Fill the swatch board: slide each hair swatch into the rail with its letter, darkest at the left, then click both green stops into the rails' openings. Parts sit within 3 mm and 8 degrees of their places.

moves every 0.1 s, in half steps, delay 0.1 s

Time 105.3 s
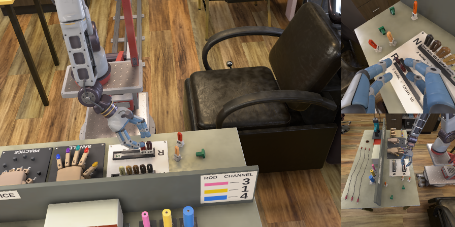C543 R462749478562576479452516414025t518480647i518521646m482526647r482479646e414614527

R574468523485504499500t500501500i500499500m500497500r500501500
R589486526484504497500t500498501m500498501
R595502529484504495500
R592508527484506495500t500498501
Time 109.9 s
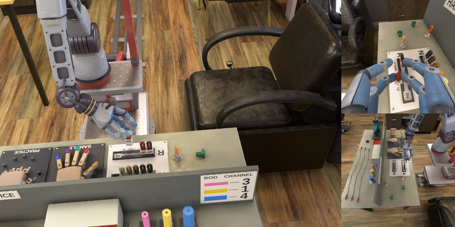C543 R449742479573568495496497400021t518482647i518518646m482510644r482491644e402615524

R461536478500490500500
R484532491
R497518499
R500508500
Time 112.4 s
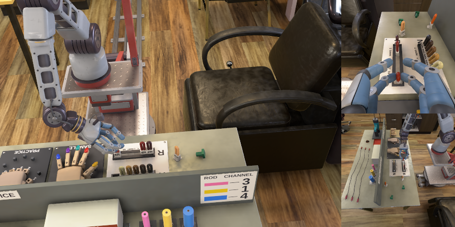C543 R440752474573568501505497400022t518481647i518519646m482511644r482489644e397623513

Rr500499500
Rt500496500i500504500m500503500r500497500
Rt500494500i500507500m500510501r500489501
Rt500496500i500505501m500511502r500489502
Ri500503500m500510502r500490502
hold
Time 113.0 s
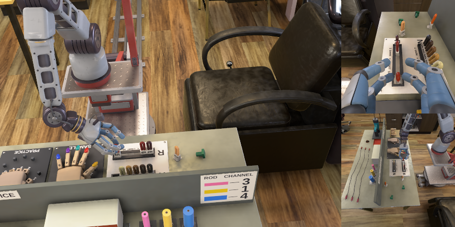C543 R440752474573568501505497400033t518475647i518524646m482518645r482481645e397623513

Rm500503501r500497501
R498502501500502500500
R489508504503506501500m500501500
R479512507505512502500m500501500
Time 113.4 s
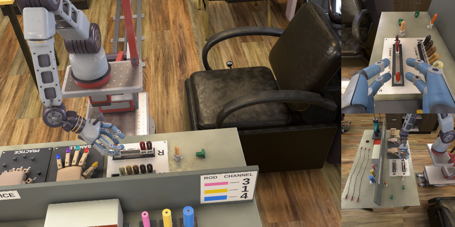C543 R440752474573568501504497400034t518475647i518525646m482524647r482476646e397623513

R479514507510522503500
R483512506513530506500
R489514506515534507500
R494514506515536507500
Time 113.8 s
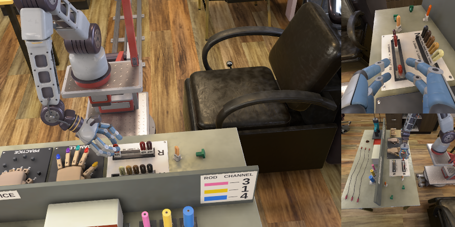C543 R436755475572570495491503400034t518475647i518525646m482525647r482476647e395623513

R498514505517536507500
R500512506517534507500
R504514505515534506500
R508514506513532506500
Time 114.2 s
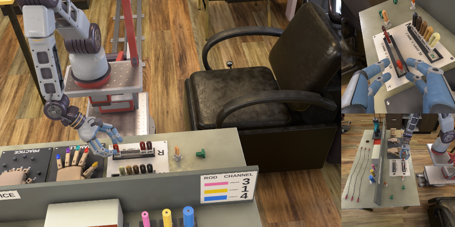C543 R435757476566574487466513407034t518475647i518525646m482525647r482476647e396621515

R513508502508520504500
R522502501
R534502501
R546502503
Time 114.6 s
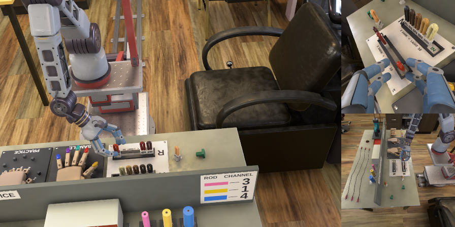C543 R438759476562576481452518414034t518475647i518525646m482525647r482476647e400621516

R554502504
R556500504
R556500504
R550502504
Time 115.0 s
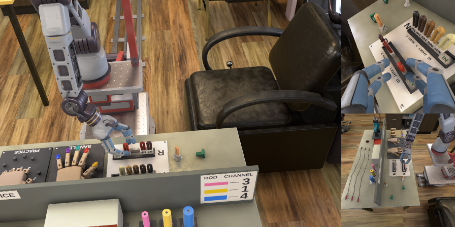C543 R448760477562576482453518414034t518475647i518525646m482525647r482476647e407621516

R539502501500500500500
R523500500
R511498501
R504500501
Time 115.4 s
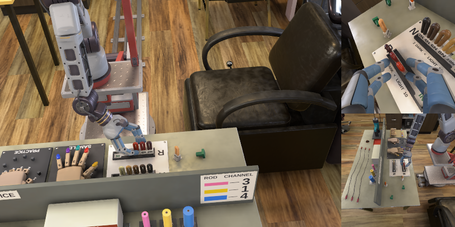C543 R456760477562577482452518414034t518475647i518525646m482525647r482476647e413621516

hold
hold
R500496500t500501500
R496482499t500504500i500497500r500504500
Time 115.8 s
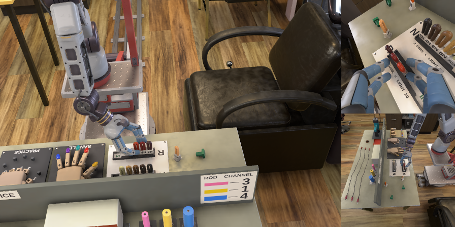C543 R457760477562577481452518414034t518475647i518525646m482526647r482476647e413621516

R494464500t500503499m500496499r500503499
R495440498498502501500t500507498i500491498m500490498r500510498
R504424492t500508497i500490497m500488497r500510497
R526428476494504500500t500500501i500500501m500501501r500499501
